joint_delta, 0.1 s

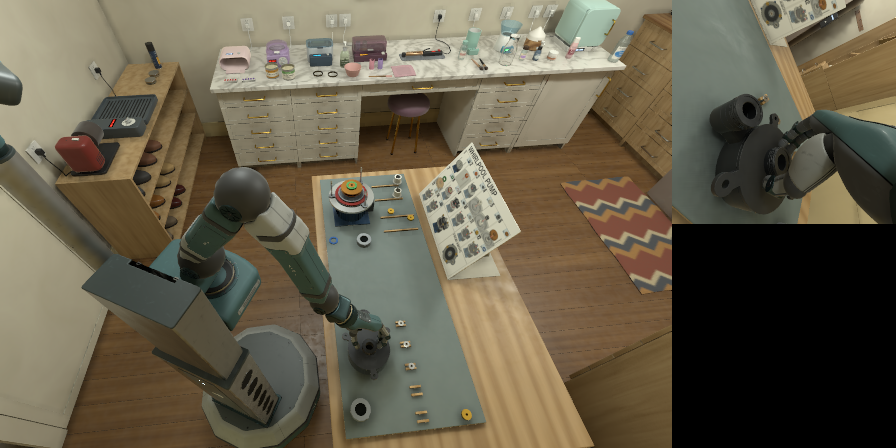R joints 85 27 135 -24 -33, 92 -459 963, -32 -19 -93, 51 -86 0, 46, tips 15 16 124, 21 77 125, 4 77 125. Torso joints 720. Base. Camera -245 -501 1921, 58 24 -78, 37 -93 0

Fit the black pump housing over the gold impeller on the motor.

R500500500500500493t500504500i500495500m500497500 B500500500
